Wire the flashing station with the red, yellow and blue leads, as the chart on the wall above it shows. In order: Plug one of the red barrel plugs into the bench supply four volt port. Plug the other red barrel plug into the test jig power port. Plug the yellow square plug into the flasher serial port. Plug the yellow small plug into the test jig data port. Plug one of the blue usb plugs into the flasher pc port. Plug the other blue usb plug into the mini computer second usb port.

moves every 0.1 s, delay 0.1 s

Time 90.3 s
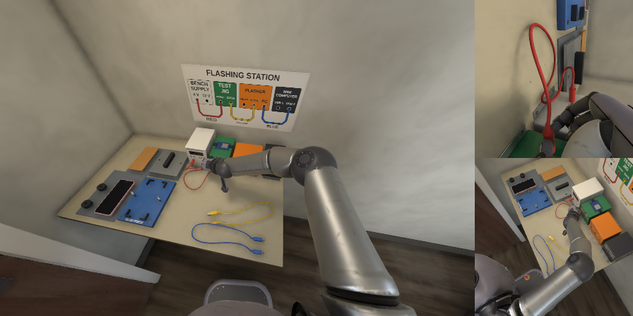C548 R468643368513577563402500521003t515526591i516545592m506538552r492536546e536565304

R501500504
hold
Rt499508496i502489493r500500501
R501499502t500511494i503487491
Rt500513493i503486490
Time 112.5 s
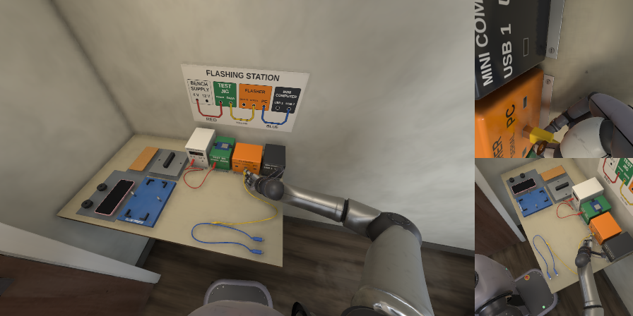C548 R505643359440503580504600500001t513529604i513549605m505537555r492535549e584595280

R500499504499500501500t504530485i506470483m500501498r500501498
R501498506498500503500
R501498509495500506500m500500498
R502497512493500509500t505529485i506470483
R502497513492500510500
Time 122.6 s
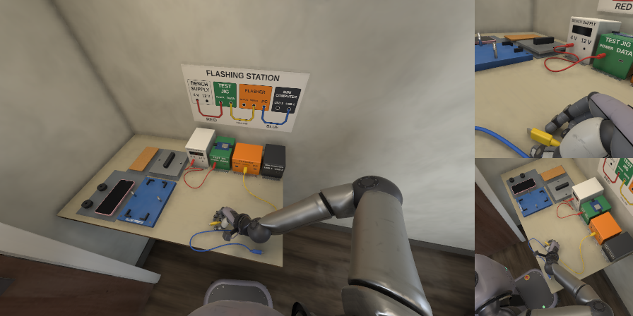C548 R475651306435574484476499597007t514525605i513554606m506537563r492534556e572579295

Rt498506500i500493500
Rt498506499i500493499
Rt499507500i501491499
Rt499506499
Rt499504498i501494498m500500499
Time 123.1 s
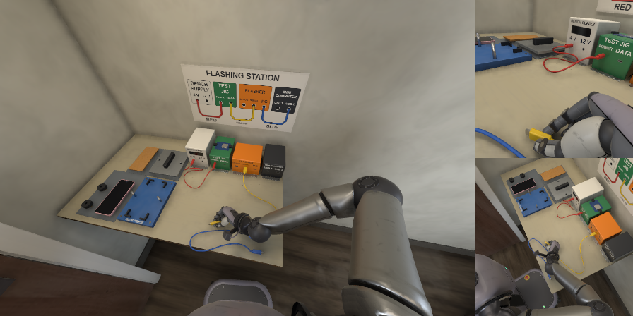C548 R475651307435574485476499597000t514531605i513549607m506537563r492534556e572579295

Rt499508497i501489496m500500498r500500498
Rt499512495i502485494m500500497
Rt499513495i502487494r500500497
R498502499m500500497
R498496500m500500497r500500498
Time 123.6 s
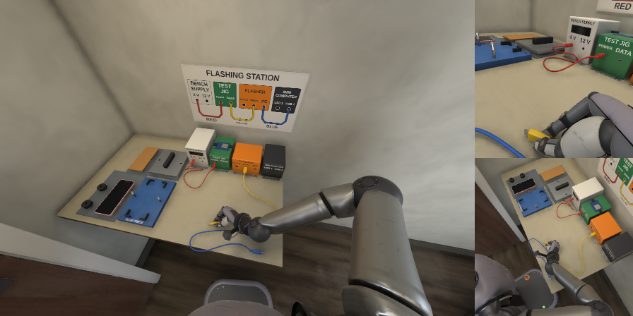C548 R476651307435574485476499597000t514531605i513546606m506537560r492534553e572579295

R499489502499500500500r500500498
R499477504496503502500m500500497r500500498
R500466506492507505500t500509497i502490497r500500498
R501458505487512508500t499505498i501493498m500500497r500500498e513477491
R502455504482517511500r500501498e514477489
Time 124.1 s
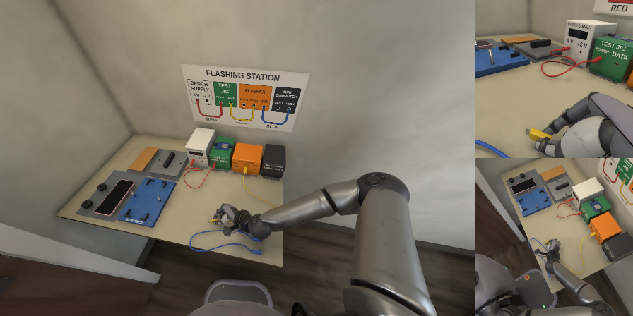C548 R476644308432572484480504598000t514532605i514548606m506537556r492534550e573572294

R502454503479521513500t500506498m500500499e515478488
R501454505477523514500i501493498e514480488
R501458512477524514500t501508498i501492498
R502463521477525514500t501509497i502491497r500501500
R503471531477525515500t501510497i502489496m500501499r500501499
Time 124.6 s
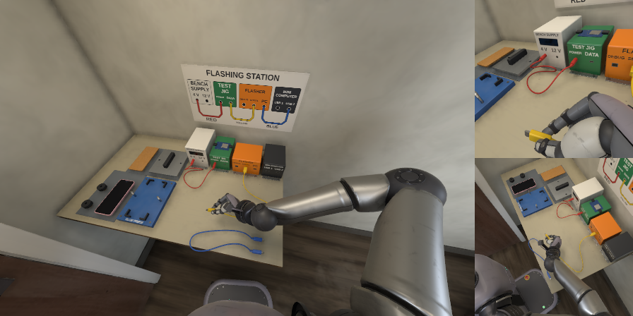C548 R476626311417554487506531595000t513531604i513548606m506537555r492535549e579564289

R503479538478526515500t501511496i502488495
R502486542479526515500t502512496i502487495r500501498
R502491544479527516500t502513496m500500499
R502496545480527516500
R502499545481527516500
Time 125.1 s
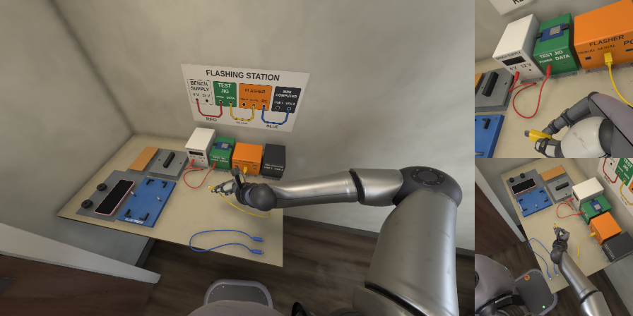C548 R477618327406534506526560575000t513532604i514547606m506538553r492536547e579564289

R501503545482527517500
R500507544482527517500
R499514542483528518500
R499521538483528518500
R498531529484528519500
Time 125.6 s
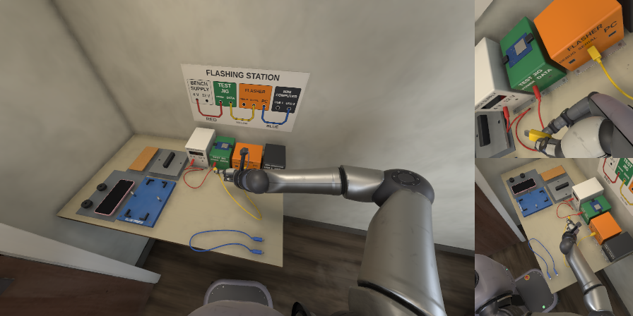C548 R478620345408516535532583546000t513532605i514548606m506538553r492537547e574573293

R498539519484527520500
R499544511485527521500
R499545508485526521500
R500540512486525521500t502510496i501488495
R502532517487523520500t502507498i501492497
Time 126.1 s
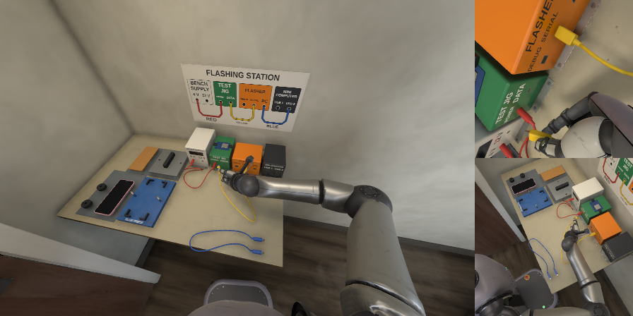C548 R478635354423503564518597516000t513532605i514548606m506538553r492537547e570593293

R502522519489519517500t502505498i501493498m500500501r500499501
R502514518491515513500t501506498r500499502
R501507512494510508500m500499502e493513497
hold
hold
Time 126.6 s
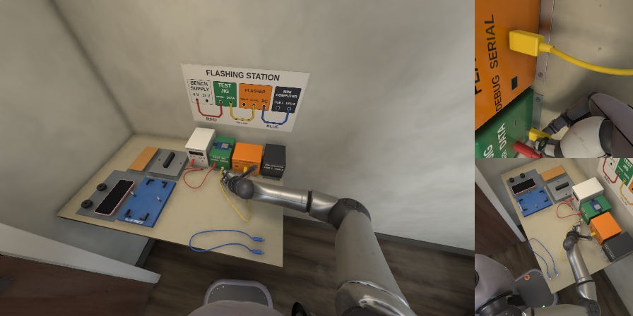C548 R479643361439499580500600501000t514532605i514548606m506537554r492536548e566601291

hold
hold
R500499501499500499500
R501498503498500497500
R502497505497500496500
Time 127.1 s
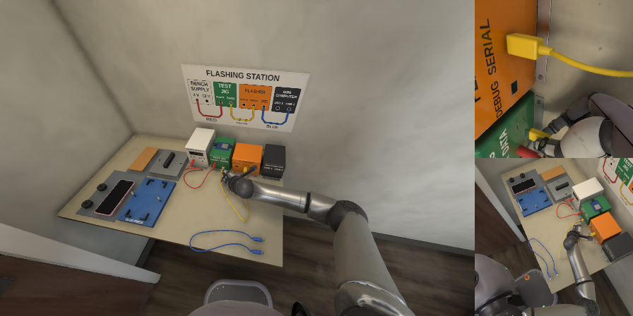C548 R480643362440501580500600499000t514532605i514548606m506537555r492536549e566601291

R503497505497500496500
R502498505
R501499503
R500499503499500499500
hold
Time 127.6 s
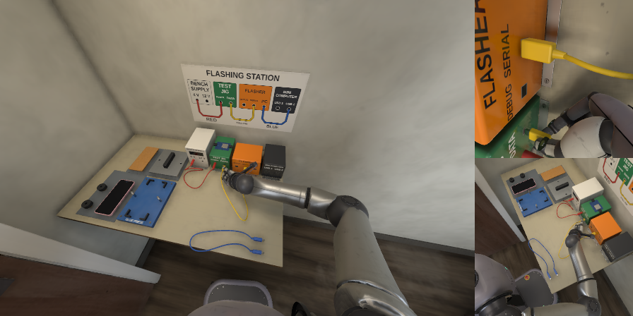C548 R481643363440505580504600497000t514532605i514548606m506537555r492536549e566598293

hold
hold
hold
R500500502t500507498i501492497r500500501
R500499503t500508498i501491497
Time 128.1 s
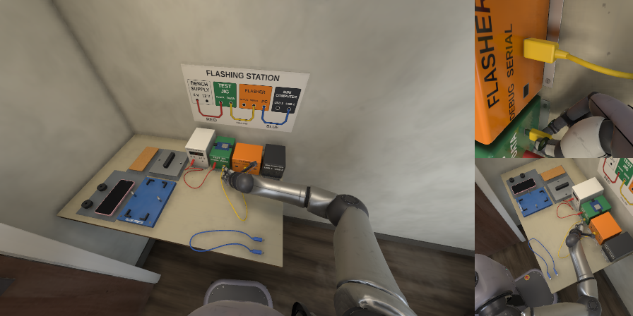C548 R481643364440506580504600496000t514532605i514548606m506537555r492536549e565598293

R500499503t501509497i502490496m500501499r500500499
R500499503t502511496i502488496
Rt502512496i502486495m500501498
Rt502514495i502485494r500501499
Rt502515494i503483493
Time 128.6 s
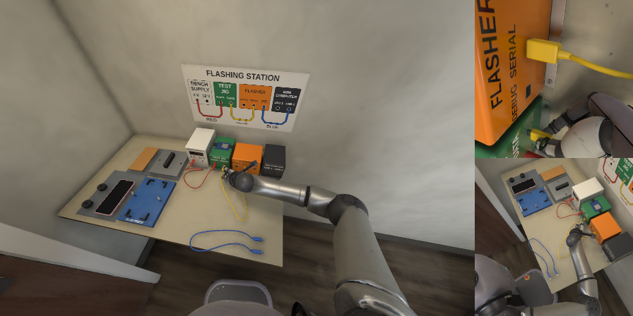C548 R481643365440506580504600496000t513532604i513548606m506538553r492536548e565597294

R500499502t503517493i504481492
hold
hold
R500499502499500502500t504524488i506474486
R501498503497500505500t505530483i507468481
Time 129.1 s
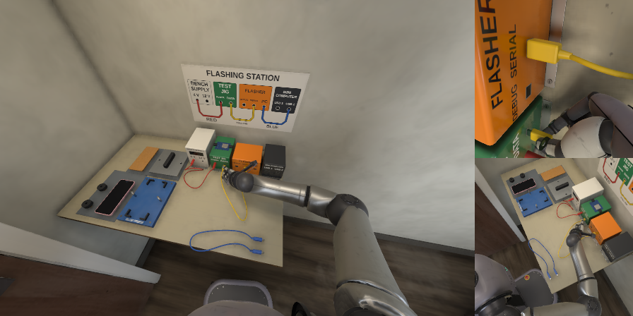C548 R481643365440506580504600496000t513533604i513547606m506538553r492537547e565597294

R501498504496501506500
R502498505496501506500t505530483i507468480
R502498507496501506500
R502498509496501506500
R503498511495501506500
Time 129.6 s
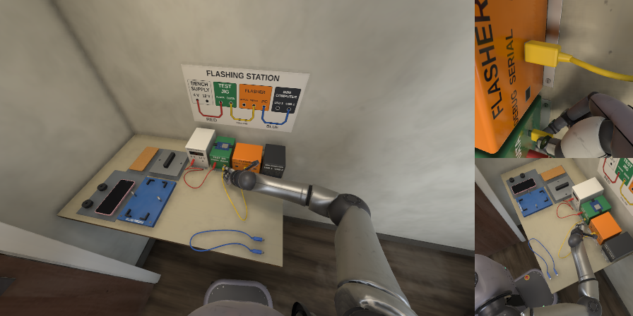C548 R481642365440505580496599490000t513534604i513547606m506538553r492537547e566597294

R503497513495501506500
R503497513496501506500
R503497513497501505500
R503498513t505529484r500500499
hold
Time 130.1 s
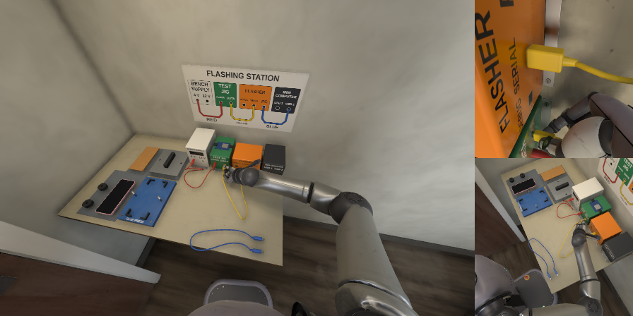C547 R482642367440506580488598484000t510536603i513549606m506538553r492537547e567595295

hold
hold
hold
R500498504503500497500
R499499501506500494500
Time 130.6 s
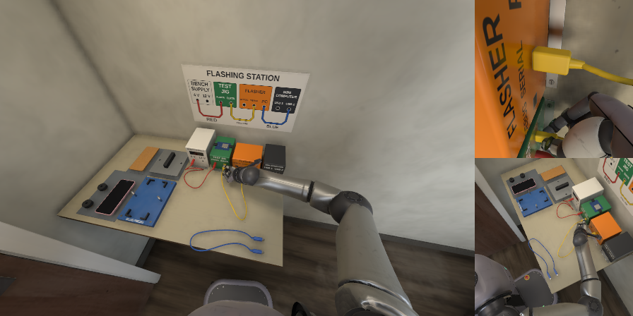C548 R482642368440506580488598484000t508537602i513550606m506538553r492536546e566595295

R498500499508500491500
R498500497509500490500
R498500497
hold
hold
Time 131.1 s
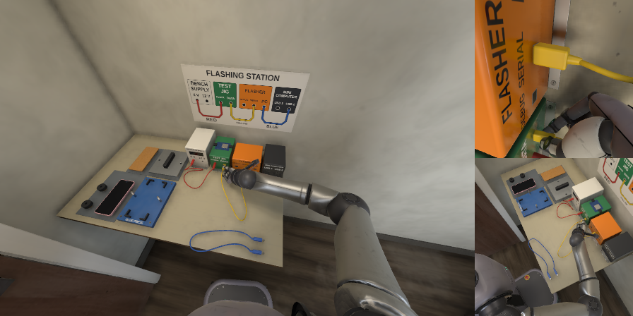C548 R481643366440505580498600492000t510536603i513549606m506538553r492536546e566596294

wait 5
R499499498
hold
hold
Rt505522489i505473486
Rt501508497i501490497
R499499499t500499500i500501500
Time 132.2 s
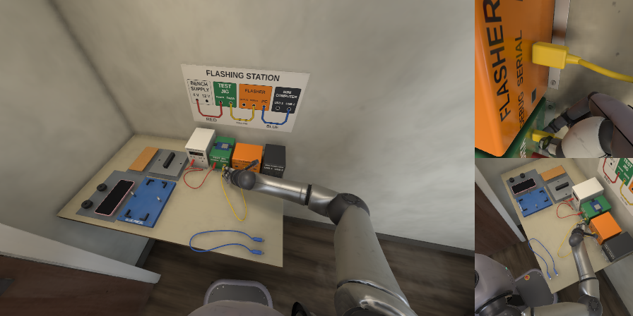C548 R481643366440505580499600493000t511535603i513549606m506538553r492536546e566597293

Rt500498500i500502500
Rt500497500i500503500
Rt500497500i500504500
Rt501488500i499509499m500498503r500499504
Rt501490501i499506499m500499503r500497505
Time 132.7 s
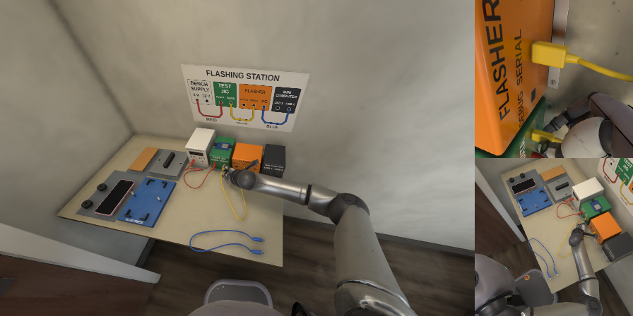C548 R481643366440505580499600493004t511530604i513555606m506538553r492536547e566597294

Rt502492501m500499506r500498506
Rm499500505r500499505
Rt501498500i500499500m499500505r500500504
Rm500500504
R499500500m500500502
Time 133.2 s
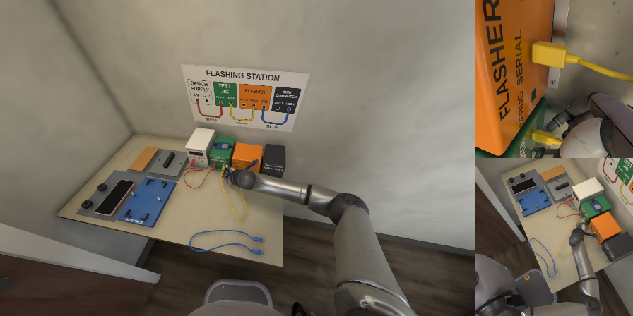C548 R481643366440505580499600493013t512521604i513558605m505536562r492534555e565597294

Rm500500502
R500499499
R505498496
R511495492
R517488489
R520479487499500499500
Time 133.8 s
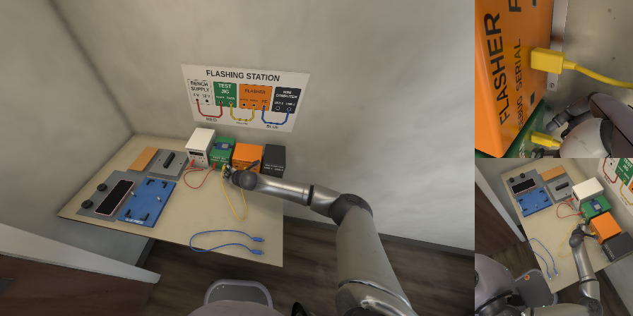C548 R484642364440505580499600493013t512521604i513558605m505536563r492534555e569596292

R516464488495500498500
R511453489490500495500e515461502
R508447483482500492500e509454505
R508450473476499488500
R509459460471499484500
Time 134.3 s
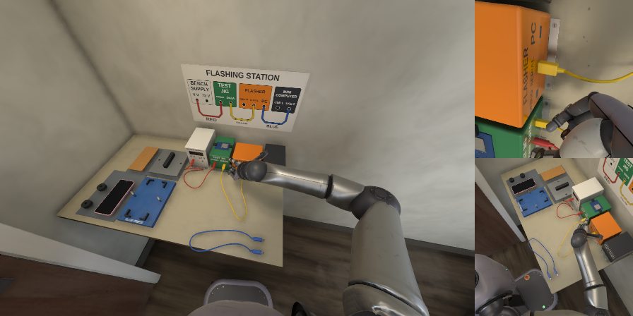C548 R490626359442521579506597478013t512521604i513558605m505536563r492534555e575582292

R510468450470500481500
R511477445470502478500
R511484443472504475500
R510489442474507473500
R509493441476510472500
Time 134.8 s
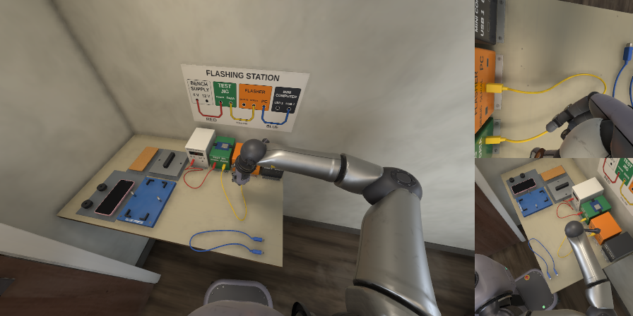C548 R495618338457564564529577443013t512521604i513558605m505536563r492534555e572568295

R508496441478513472500
R508498441480515472500
R507501441482518472500e467491513
R506504442483520472500
R506508442484521472500e466493511
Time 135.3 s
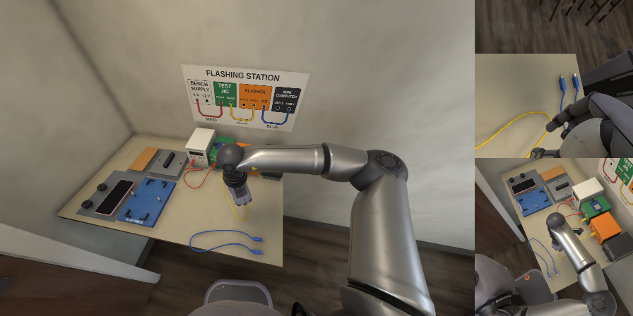C548 R499618315496588547537545419013t512521604i513558605m505536563r492534555e561561299

R506512444485523473500e466491509
R505519448486524474500e466499509
R504528454487525475500e468514510
R502540468487526476500
R501548483487527477500
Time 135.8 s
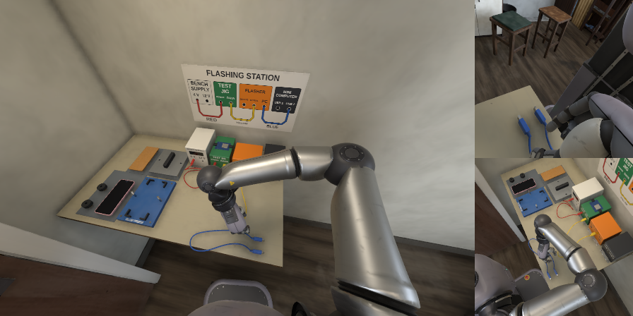C548 R503627295539589524519518403013t512521604i513558605m505536563r492534555e548563303

R501548495487526479500
R502544500488525481500
R503535501491521485500
R503527500493517489500
R502516500496510493500
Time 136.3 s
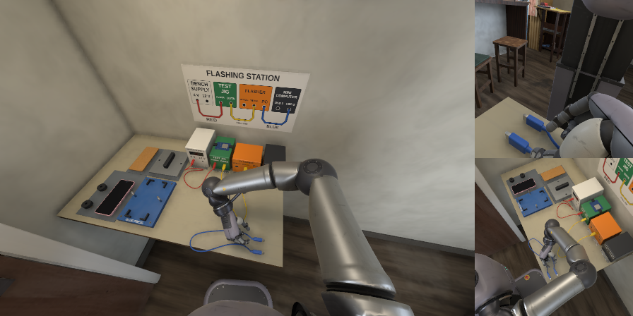C548 R505643293563577494489501401013t512521604i513558605m505536563r492534555e540577305

hold
R500503499
hold
hold
hold
hold
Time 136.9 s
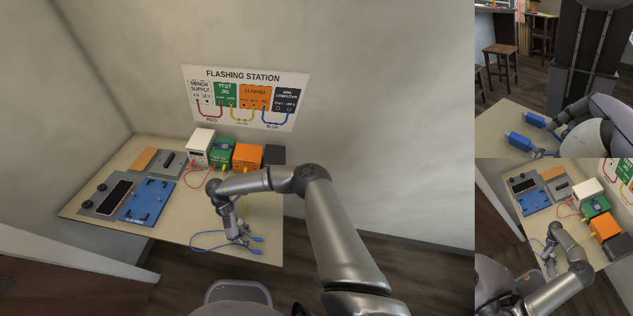C548 R505645293565575490485500401013t512521604i513558605m505536563r492534555e540579305

hold
R500499500
R500499501
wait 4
R505502498
R510504497500501500500
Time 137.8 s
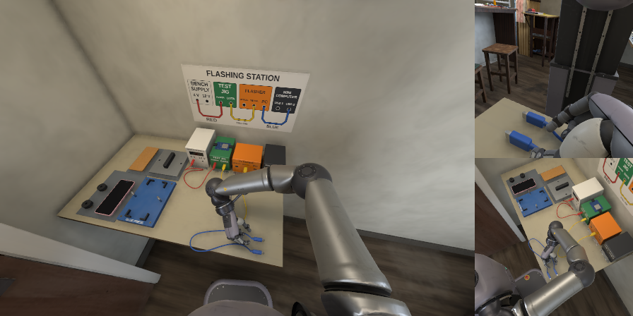C548 R505645293565575490485500401013t512521604i513558605m505536563r492534555e540579305

R515506497
R516507497
R514509498
R511511498
R507512498
